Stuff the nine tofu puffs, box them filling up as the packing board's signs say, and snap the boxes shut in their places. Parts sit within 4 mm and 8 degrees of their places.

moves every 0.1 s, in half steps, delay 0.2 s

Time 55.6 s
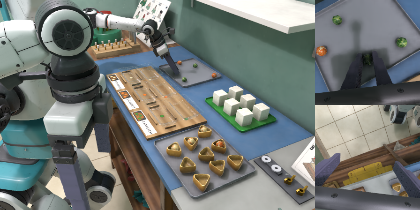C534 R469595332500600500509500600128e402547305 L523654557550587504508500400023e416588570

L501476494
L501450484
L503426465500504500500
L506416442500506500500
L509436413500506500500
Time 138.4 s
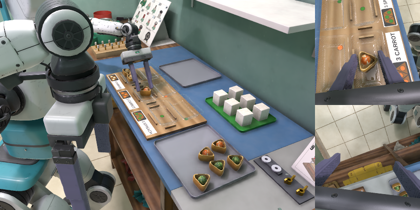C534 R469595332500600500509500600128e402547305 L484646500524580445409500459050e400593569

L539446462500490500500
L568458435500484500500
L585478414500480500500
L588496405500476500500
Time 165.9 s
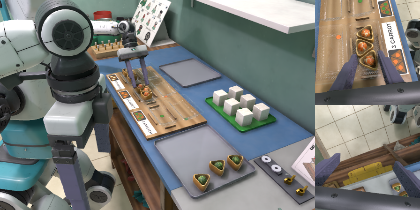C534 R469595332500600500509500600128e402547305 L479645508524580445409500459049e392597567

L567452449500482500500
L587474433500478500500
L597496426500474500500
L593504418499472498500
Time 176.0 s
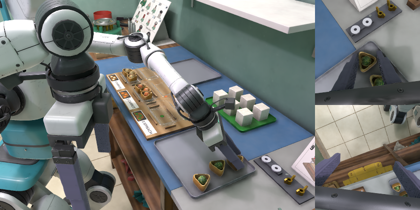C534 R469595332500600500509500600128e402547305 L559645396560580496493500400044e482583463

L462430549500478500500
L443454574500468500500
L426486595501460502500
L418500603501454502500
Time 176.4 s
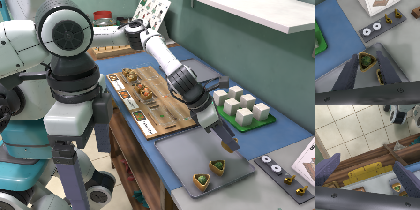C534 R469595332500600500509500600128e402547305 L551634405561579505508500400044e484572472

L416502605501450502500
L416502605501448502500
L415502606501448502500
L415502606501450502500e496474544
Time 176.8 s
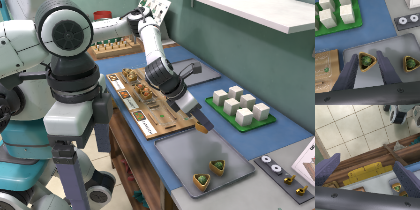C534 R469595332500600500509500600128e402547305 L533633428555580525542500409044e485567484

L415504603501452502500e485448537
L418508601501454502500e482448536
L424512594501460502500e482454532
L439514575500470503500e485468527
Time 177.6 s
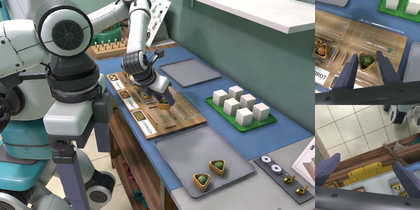C534 R469595332500600500509500600128e402547305 L505636462536580548581499441044e480554499

hold
L502514499
L502528499
L500532500
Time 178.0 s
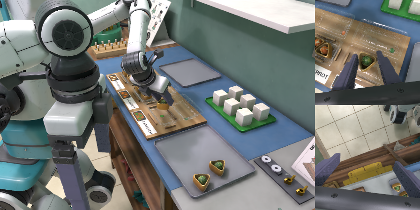C534 R469594332500600500509500600128e402547305 L505637462535580549581500441044e481555498

L500530500
L500528500
L500526500
L500514500
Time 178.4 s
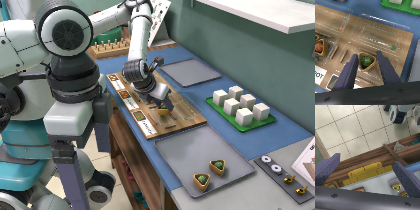C534 R469594332500600500509500600128e402547305 L505644462535580549581500441044e482559497

L500504500
hold
hold
L500500500500500500505
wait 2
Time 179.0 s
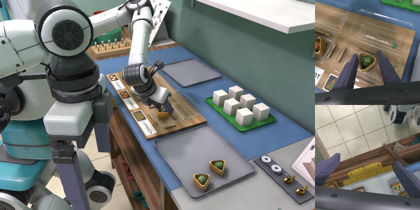C534 R469595332500600500509500600128e402547305 L505646462535580549581500441044e483560497

hold
L500488497
L504466495
L513450480500514500500
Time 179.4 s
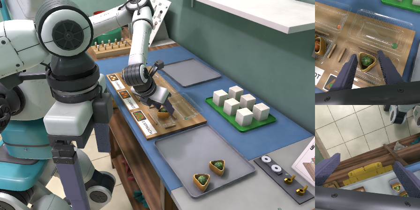C534 R469595332500600500509500600128e402547305 L505646462535580549581500441049e483559497

L527442459500536500500
L536454439500550500500
L544478426500556500500
L546496422500558500500
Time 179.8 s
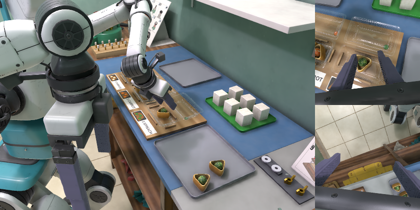C534 R469594332500600500509500600128e402547305 L510634453545580539565500424049e480554497

L544500423499558498500e500500497
L543500424499558498500
L542500427500558500500
L541500428500558500500
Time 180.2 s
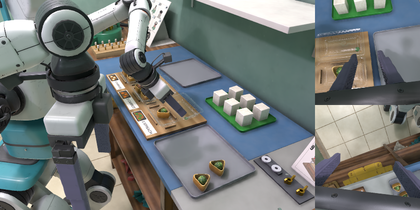C534 R469594332500600500509500600128e402546305 L520634436558580516527500404049e480554496

L539500430499560498500
L538500428497560500500
L538502428498558501500
L539508427500558500500e508524504
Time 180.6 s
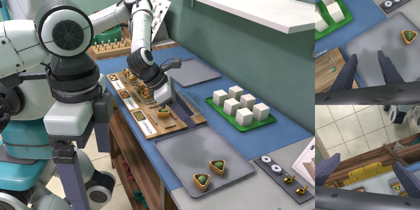C534 R469594332500600500509500600128e402547305 L529634420559580490483500402049e482558499

L538514425499558498500e510530497
L538520425497558500500e514542489
L537528426498556501500
L534530436500546500500
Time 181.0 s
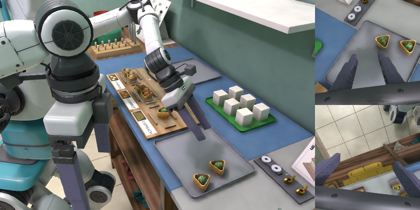C534 R469594332500600500509500600128e402547305 L536636406551580468447500415049e484565498

L525526450499534498500
L514518469497522500500
hold
L502502499
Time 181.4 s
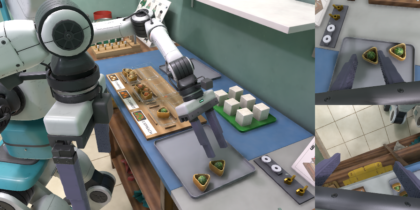C534 R469595332500600500509500600128e402547305 L543642393538580453422500437049e487575492

hold
hold
hold
L502514496
L505528491
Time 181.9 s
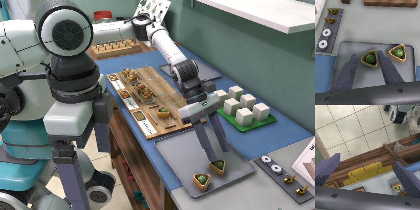C534 R469595332500600500509500600128e402547305 L543642393538580453422500437049e487575492

L506534488
L505528491
L504518495
hold
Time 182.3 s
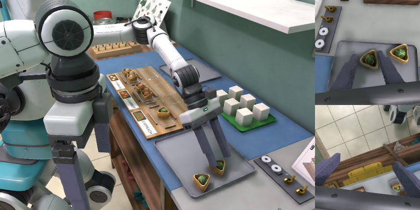C534 R469595332500600500509500600128e402547305 L544647391537580453422500437049e487579489

L500500500
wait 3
L500500500500500500497
hold
hold
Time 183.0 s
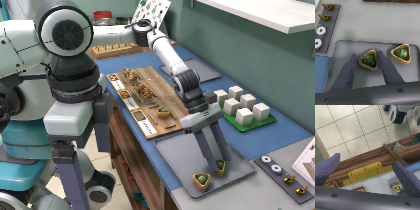C534 R469595332500600500509500600128e402547305 L545649391538580453422500437049e487580489

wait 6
L500500500500500500497
hold
L500500500500500500497
L500500500500500500497
hold
L500500500500500500496
L500500500500500500509
L500500500500500500490
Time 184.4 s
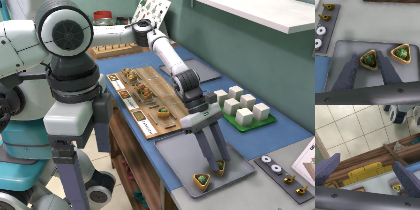C534 R469595332500600500509500600128e402547305 L545649391538580453422500437044e487580489

hold
hold
hold
hold
L500500500500500500508
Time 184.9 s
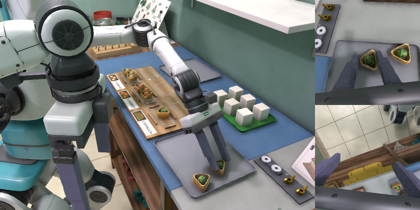C534 R469595332500600500509500600128e402547305 L545649391538580453422500437041e487580489

hold
hold
hold
hold
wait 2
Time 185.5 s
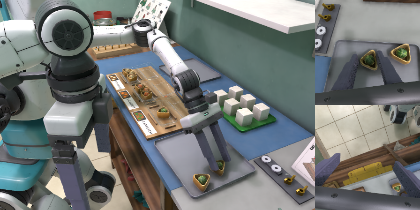C534 R469595332500600500509500600128e402547305 L545649391538580453422500437049e487580489

hold
L500500500500500500497
hold
hold
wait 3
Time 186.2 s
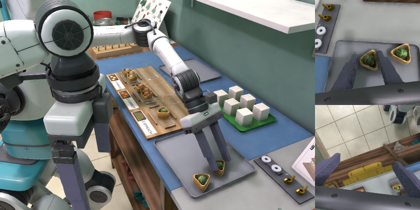C534 R469595332500600500509500600128e402547305 L545649391538580453422500437046e487580489

hold
hold
L500500500500500500497
L500500500500500500497
L500500500500500500497
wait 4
L498474501
L495448509
L480434533500504500500
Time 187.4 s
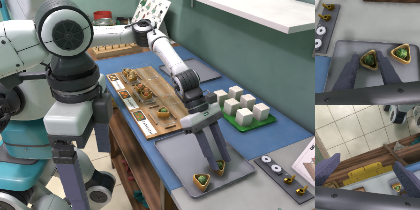C534 R469595332500600500509500600128e402547305 L545647391538580453422500437044e487579489

L463436556500508500500
L447460581500510500500
L433486600501512502500
L428500606501514502500
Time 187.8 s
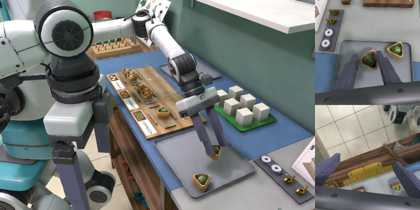C534 R469595332500600500509500600128e402547305 L539635400536579451420500440044e485571505

L428502606501516502500e454498621
L426502607501516502500e443500617
L426504607501516502500
L429508605501514502500
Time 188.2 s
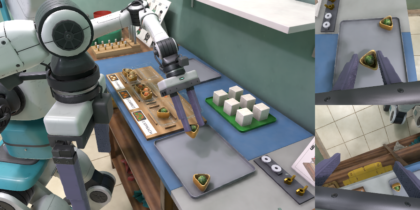C534 R469595332500600500509500600128e402547305 L521634426531579448413500450044e475570531

L434512598501512502500
L446512577501510502500
L463510554501506502500
L481506527501504502500
